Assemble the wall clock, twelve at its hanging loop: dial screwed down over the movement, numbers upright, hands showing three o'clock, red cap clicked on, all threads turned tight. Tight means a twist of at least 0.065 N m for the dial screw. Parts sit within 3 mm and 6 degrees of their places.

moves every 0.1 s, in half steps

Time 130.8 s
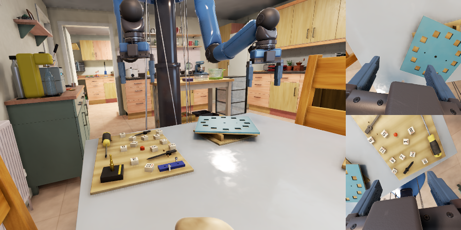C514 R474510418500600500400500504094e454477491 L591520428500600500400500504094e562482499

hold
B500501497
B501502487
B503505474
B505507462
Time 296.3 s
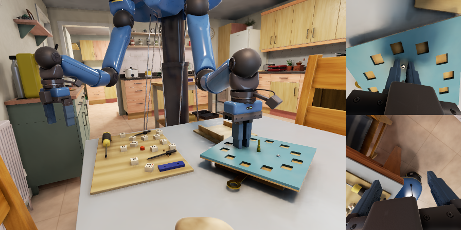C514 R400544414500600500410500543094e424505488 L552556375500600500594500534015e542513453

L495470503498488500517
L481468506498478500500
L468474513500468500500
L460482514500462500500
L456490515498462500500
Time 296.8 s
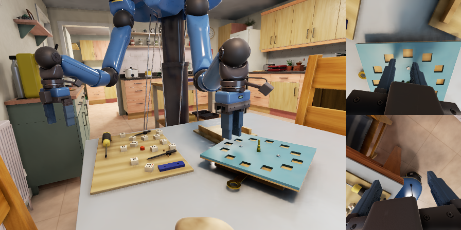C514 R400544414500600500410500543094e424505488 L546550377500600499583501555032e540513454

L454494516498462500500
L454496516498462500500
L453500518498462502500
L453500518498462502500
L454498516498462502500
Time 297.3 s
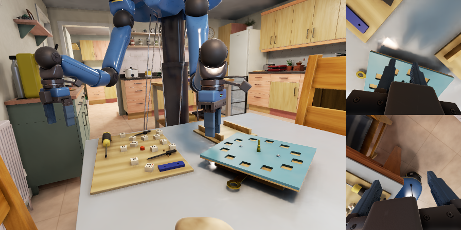C514 R400544414500600500410500543094e424505488 L531549382500600497555503583032e536515459

L454500516498464502500
L454500516498464502500
L452500516498462502500
L452500516500462502500
L454500516501462504500
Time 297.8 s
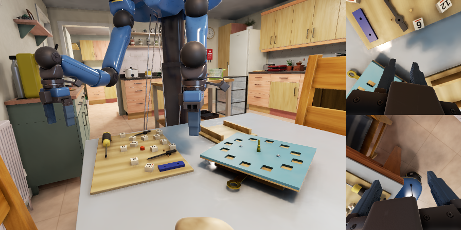C514 R400544414500600500410500543094e424505488 L519549386499600496523504597032e533517463

L454500516499462504500
L454500516498462502500
L455498518500462502500
L453498518501462504500
L452500516501462504500
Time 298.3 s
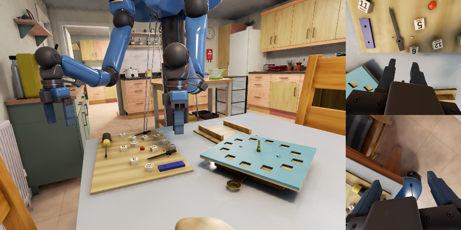C514 R400544414500600500410500543094e424505488 L506549391498600495486505599032e530517466

L454500516501462504500
L454500516503462504500
L455500518502464502500
L453498518500464502500
L453498518500462502500
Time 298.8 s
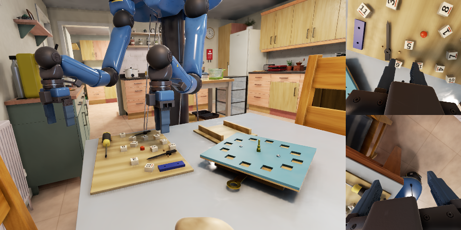C514 R400544414500600500410500543094e424505488 L493549395498600495453503588032e526517466

L454500516503462504500
L454500516503462504500
L454498516502462502500
L455500518502462502500
L455502518502462502500
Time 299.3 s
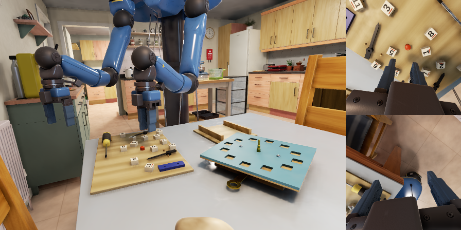C514 R400544414500600500410500543094e424505488 L480549400498600497424501565032e522516466

L455504518502462502500
L454506516502462500500
L456512515502462500500
L462522514504464499500
L472528512504466499500
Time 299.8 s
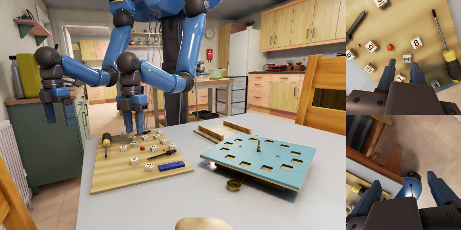C514 R400544414500600500410500543094e424505488 L470553404500600499408500538032e517515465

L485526507502474500500
L495520503500482500500
hold
hold
L500512500
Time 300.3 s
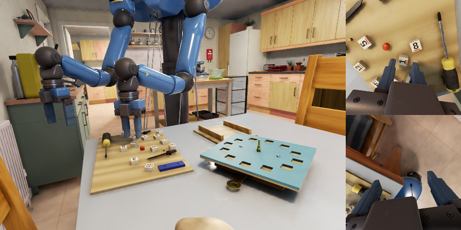C514 R400544414500600500410500543094e424505488 L467557405500600499403500524032e517515466

L500526500
L502530500
L502526500
L500514502
hold
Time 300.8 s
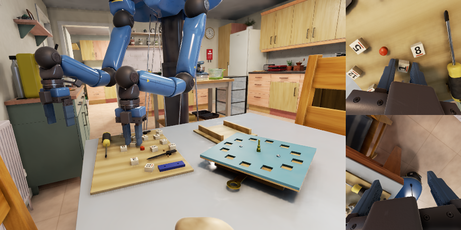C514 R400544414500600500410500543094e424505488 L468563405500600499403500525032e517515466

hold
L500500500500500502468
hold
L500500500500500500500
L500498500
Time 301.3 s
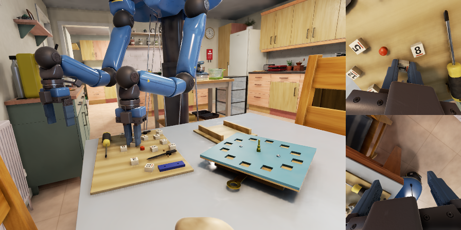C514 R400544414500600500410500543094e424505488 L468563405500600500403500525022e518516467

hold
hold
L500496500
L500482500
L502466500500504500500
